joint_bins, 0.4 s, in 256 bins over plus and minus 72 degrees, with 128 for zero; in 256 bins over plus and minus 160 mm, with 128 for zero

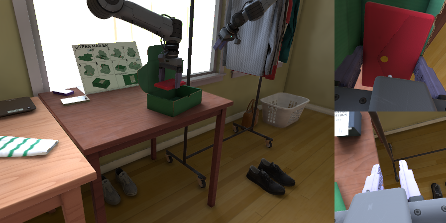R joints -34 66 -76 136 74 -25 23, 133 -279 262, 64 0 -76, 0 -100 0, 30. L joints -19 43 -84 119 53 -67 -39, 16 148 137, 5 1 -100, -96 -28 -5, 84. Torso joints 725. Base. Camera -832 752 429, 76 -53 -39, -57 -82 1

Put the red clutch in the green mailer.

128 128 128 128 128 128 128 82 129 109 136 110 119 126 129 210 128 128 128 128
